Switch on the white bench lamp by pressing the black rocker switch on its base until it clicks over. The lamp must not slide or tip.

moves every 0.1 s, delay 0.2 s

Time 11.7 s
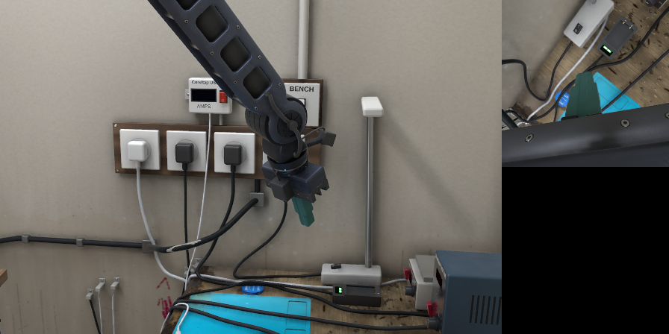C514 R533593496529589536572505431000e444462414

R520530522505488493500
R512522517504491494500
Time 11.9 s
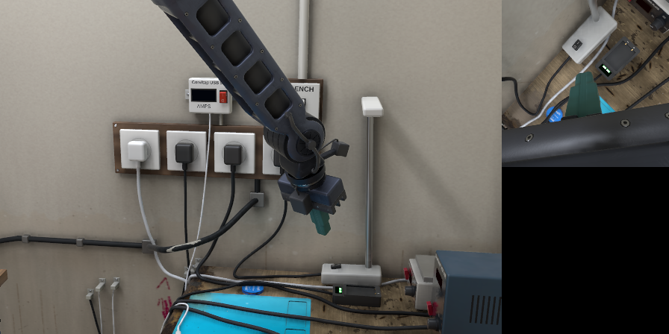C514 R541601501530585543580503439000e453470411

R507514511502494496500
hold
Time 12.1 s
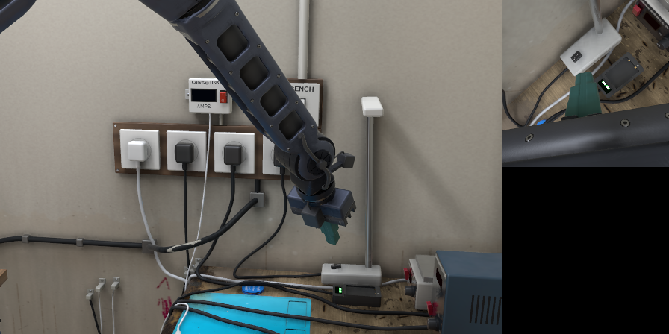C514 R544606505530583547583501444000e458476409

hold
hold
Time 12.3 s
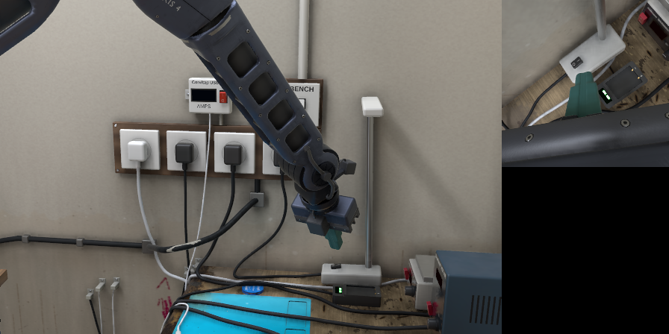C514 R544607506531582548585500447000e459478409

hold
R501501504
